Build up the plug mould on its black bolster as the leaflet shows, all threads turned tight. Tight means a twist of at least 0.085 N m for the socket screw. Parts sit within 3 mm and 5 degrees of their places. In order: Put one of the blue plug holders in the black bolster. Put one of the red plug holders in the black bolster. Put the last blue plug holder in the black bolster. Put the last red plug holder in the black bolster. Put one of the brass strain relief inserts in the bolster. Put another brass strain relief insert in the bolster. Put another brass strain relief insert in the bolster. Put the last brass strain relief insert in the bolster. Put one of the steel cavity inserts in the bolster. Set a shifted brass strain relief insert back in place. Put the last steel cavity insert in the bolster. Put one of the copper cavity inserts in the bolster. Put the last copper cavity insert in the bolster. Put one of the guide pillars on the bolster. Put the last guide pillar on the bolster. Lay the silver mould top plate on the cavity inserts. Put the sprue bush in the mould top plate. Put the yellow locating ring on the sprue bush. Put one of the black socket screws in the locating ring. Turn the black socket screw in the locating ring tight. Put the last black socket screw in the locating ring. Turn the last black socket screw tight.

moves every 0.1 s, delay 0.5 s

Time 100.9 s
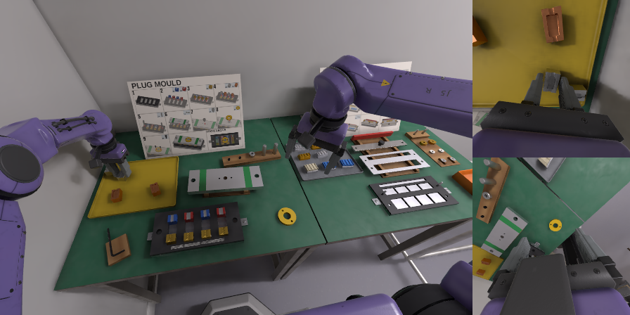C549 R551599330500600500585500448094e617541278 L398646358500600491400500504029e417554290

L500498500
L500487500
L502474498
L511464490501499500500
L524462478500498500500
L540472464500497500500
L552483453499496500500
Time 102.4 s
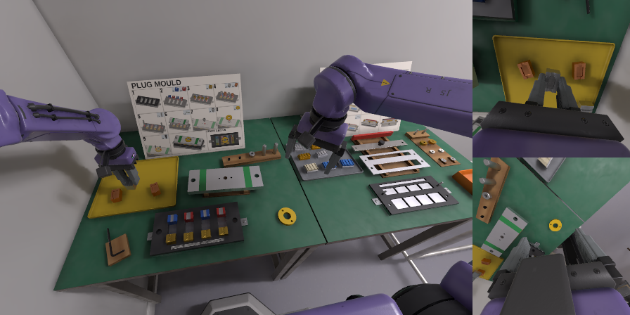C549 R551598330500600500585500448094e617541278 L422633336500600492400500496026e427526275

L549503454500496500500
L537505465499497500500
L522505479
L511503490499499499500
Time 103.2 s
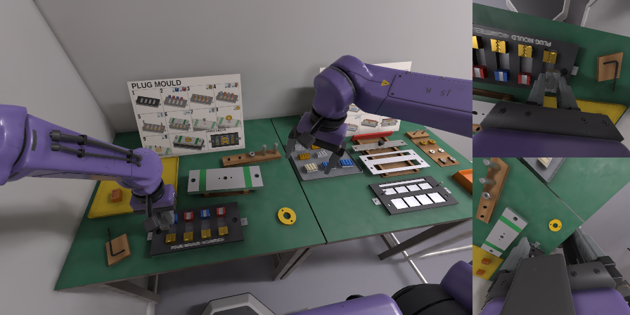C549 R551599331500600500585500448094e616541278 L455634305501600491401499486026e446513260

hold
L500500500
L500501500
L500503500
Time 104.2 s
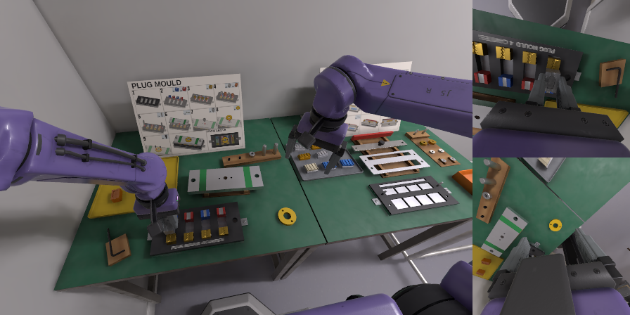C549 R551599330500600500585500448094e617541278 L456635304501600491401500486026e446513260

hold
hold
hold
hold
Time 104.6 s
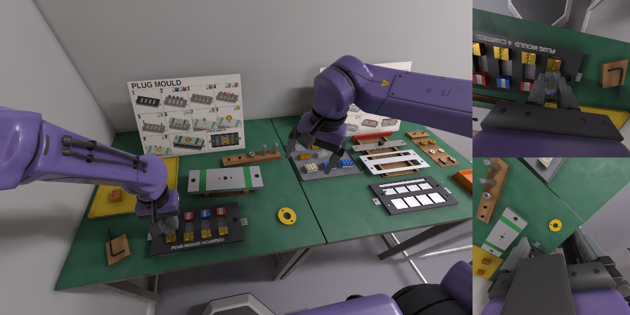C549 R551599331500600500585500448094e617541278 L456637305501600491401500486026e446514262

hold
L500501500
L500502499
L500503499
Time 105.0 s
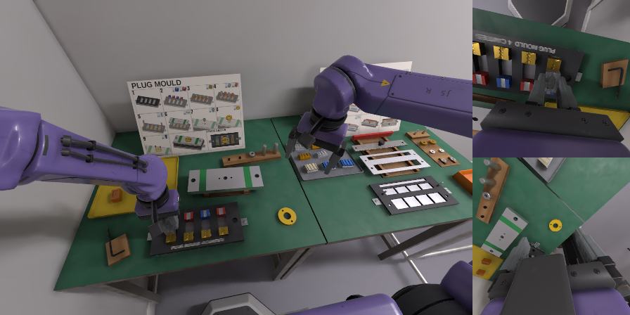C549 R551599330500600500585500448094e617541278 L456636304501600491401500486026e446514261

L500503499
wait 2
L500502499
L499502499
hold
L500502500
L501502500
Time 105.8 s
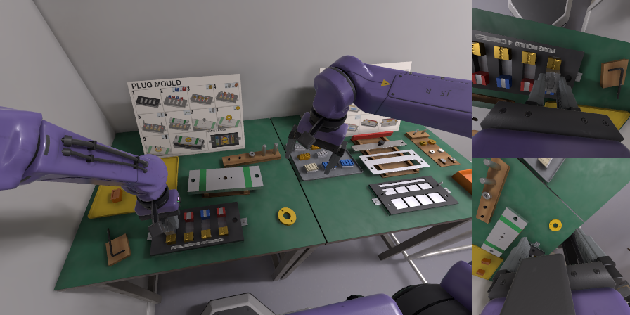C549 R551599330500600500585500448094e617541278 L456637304502600491401500486026e446514261

L501502499
L501502498
L500502498
hold
L499502498
hold
L498502499
L497503500
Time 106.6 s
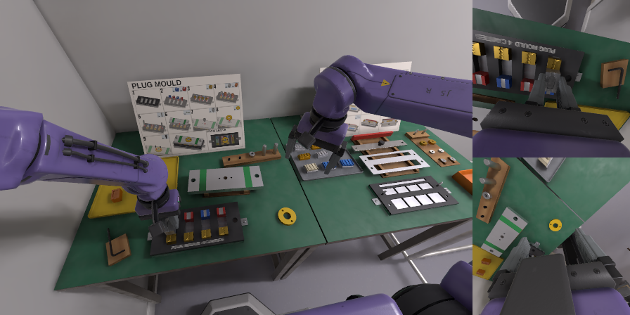C549 R551599330500600500585500448094e617541278 L456637304501600491401500486026e447514261

L498503501
L498502501
L499502502
L499502502
L500503502
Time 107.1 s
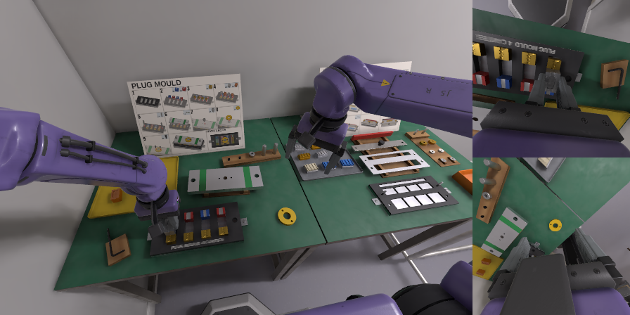C549 R551599331500600500585500448094e617541278 L456637304502600491401500486026e446514261

L501503501
L501502501
L502502501
L503502500
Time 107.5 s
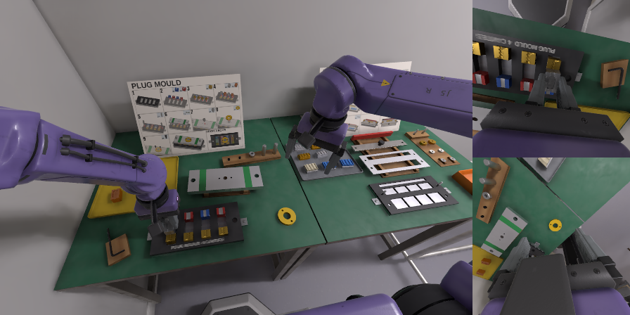C549 R551599331500600500585500448094e617541278 L456637305502600491401500486026e446514262

hold
L503502500
L502502499
L501502498
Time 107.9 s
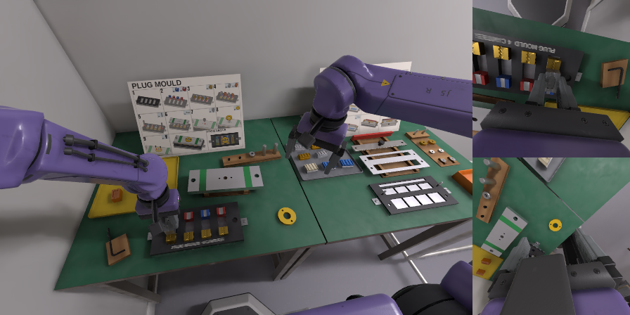C549 R551598331500600500585500448094e617541278 L456637305501600490401500486026e447514262

L500502497
L499502497
hold
L498502497
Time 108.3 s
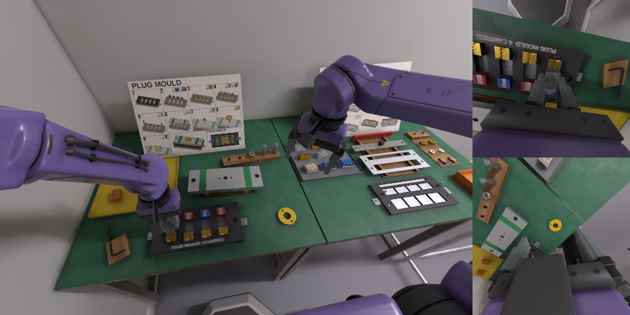C549 R551598331500600500585500448094e617541278 L457637305501600491401500486026e447514262

L497502497
L496502498
L495502499
L496502500
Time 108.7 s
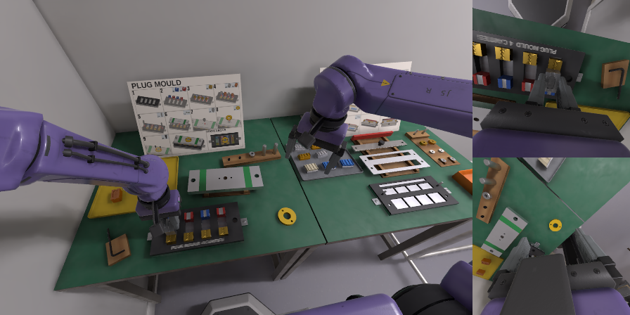C549 R551599330500600500585500448094e617541278 L456637304501600491401500486026e447513261

L497502501
L498503502
L498503503
L499503503
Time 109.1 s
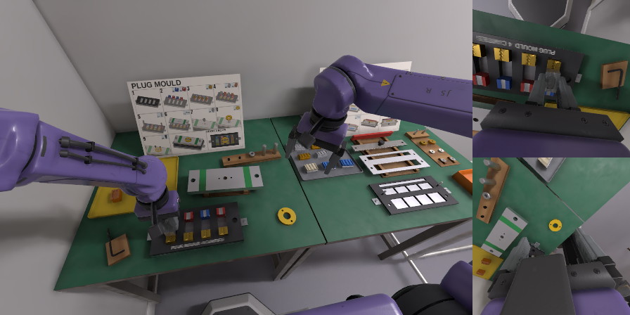C549 R551599331500600500585500448094e617541278 L456637304502600491401500486026e446513261

L498502503
L499503503
hold
L500502502
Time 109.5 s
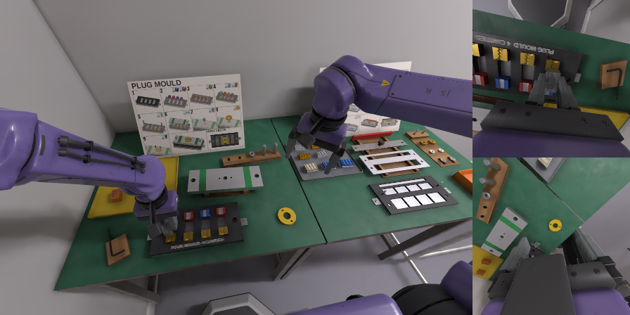C549 R551599331500600500585500448094e617541278 L455637304502600491401500486026e445514261

hold
L501502503
L502503504
L503502505
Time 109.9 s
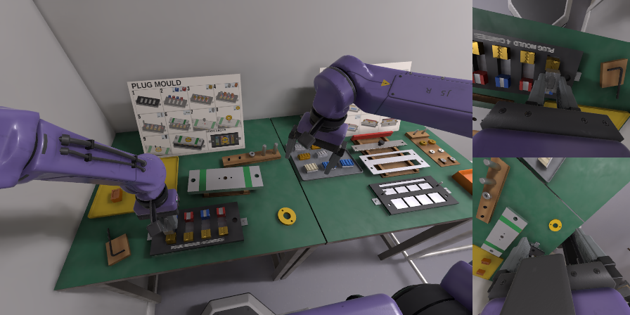C549 R551598331500600500585500448094e617541278 L455637305502600490401500486026e446514262

L503502504
L504502504
L504502505
hold
hold
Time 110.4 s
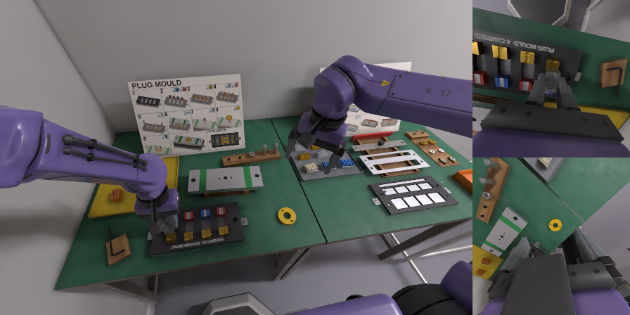C548 R551598331500600501585500448094e617541278 L456637305501600490401500486026e446514263

L502502504
L502502502
L501502501501499500500
L501502500
